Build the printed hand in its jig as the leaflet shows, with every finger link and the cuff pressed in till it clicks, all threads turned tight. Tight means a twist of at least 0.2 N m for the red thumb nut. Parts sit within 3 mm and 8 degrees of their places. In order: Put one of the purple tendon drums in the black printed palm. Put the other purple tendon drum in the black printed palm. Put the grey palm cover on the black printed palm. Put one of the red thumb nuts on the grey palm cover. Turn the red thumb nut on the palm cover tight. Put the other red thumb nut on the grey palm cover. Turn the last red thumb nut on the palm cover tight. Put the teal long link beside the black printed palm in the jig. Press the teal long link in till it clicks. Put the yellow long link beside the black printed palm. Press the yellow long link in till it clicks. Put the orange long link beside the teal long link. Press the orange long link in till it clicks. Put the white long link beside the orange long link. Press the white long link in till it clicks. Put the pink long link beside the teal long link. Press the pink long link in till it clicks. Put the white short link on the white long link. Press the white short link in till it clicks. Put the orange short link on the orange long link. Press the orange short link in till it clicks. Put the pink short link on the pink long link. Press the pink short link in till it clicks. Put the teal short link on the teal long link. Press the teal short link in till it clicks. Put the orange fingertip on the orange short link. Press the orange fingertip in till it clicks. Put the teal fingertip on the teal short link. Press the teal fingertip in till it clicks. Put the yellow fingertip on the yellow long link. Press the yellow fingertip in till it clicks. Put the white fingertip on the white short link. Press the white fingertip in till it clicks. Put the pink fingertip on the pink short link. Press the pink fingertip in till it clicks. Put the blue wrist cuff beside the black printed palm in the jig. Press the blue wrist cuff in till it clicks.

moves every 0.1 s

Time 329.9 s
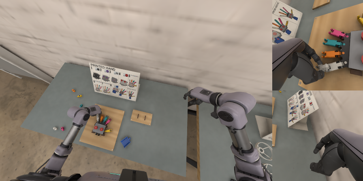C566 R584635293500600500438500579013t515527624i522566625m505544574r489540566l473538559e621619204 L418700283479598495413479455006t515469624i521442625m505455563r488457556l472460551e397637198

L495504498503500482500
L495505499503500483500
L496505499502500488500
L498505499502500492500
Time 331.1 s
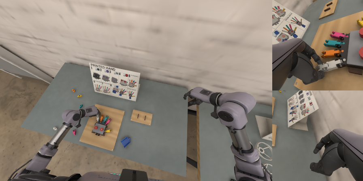C566 R584635293500600500438500579013t515527624i522566625m505544574r489540566l473538559e621619204 L417703282502600500411501455007t514470624i521441626m505455563r488457556l472460551e383626199

hold
Lt501501500i500499500
hold
Lt501505500i501495500m500500501
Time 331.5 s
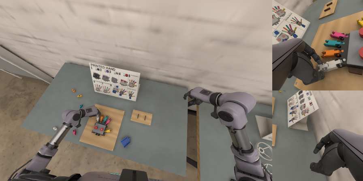C566 R584635293500600500438500579013t515527624i522566625m505544574r489540566l473538559e621619204 L417703282502600500411501455009t515471624i522440626m505455563r488457556l472460551e383626199

Li501494500m500501505r500502504l500501504
Lt500503500m500501506r500503506
Lt500499500m500500506r500503507l500501504
L500497500m500500506r500501506l500501504
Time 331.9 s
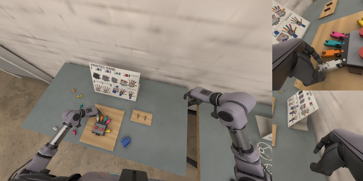C566 R584635293500600500438500579013t515527624i522566625m505544574r489540566l473538559e621619204 L417703282502600500411501455015t515475625i522434626m505455569r489460562l473461555e383626199

L500492500499500501500m500501505r500500504l500501504
L498489497497501506500m500501504
L495489492494503514500r500500501l500501502
L494492490492504518500m500500501
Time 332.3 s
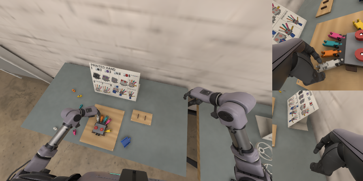C566 R584635293500600500438500579013t515527624i522566625m505544574r489540566l473538559e621619204 L415698280488599494410487458014t515473625i522434626m505456574r489460566l473462559e382625199

L495494492493504517500
L496497495495502511500
L498501497498501506500
L499506499
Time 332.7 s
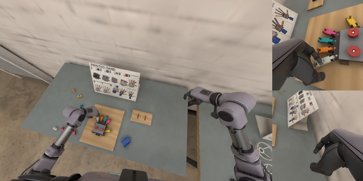C566 R584635293500600500438500579013t515527624i522566625m505544574r489540566l473538559e621619204 L413698278475596489412473461014t515473625i522434626m505456574r489460566l473463559e388630198

L502509500
L502511500
L501514500499500500500i500496501
L500514499i501492502
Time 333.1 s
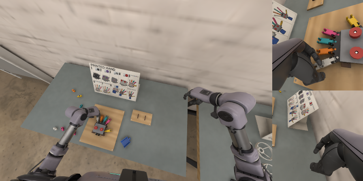C566 R584635294500600500438500579013t515527624i522566625m505544574r489540566l473538559e621620204 L415700279476596489412474462008t515473625i521444622m505456574r489460566l473463559e392634198

L498513498i501488504
L496512497i502483506
Li502480507
Li502476508
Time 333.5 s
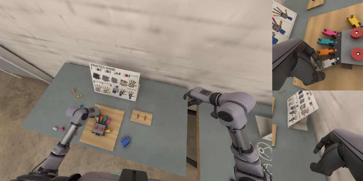C566 R584635294500600500438500579013t515527624i522566625m505544574r489540566l473538559e621620204 L416701279476596489411474462007t515473625i521447620m505456574r489460566l473463559e394635199

Li502473508
Li503470508
L494505496i503468507
L492493496i503466506
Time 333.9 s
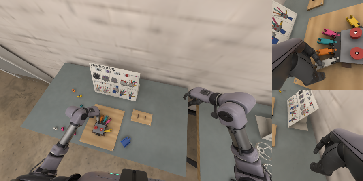C566 R584635294500600500438500579013t515527624i522566625m505544574r489540566l473538559e621620204 L415699279475596489412473462010t515473625i521442624m505456574r489460566l473463559e393634199

L490487497500497500500i503467504
L490486500501492498500i503473501
L484489503503482496500t500501500i501495500
L473490506505469495500t500503500i499513499
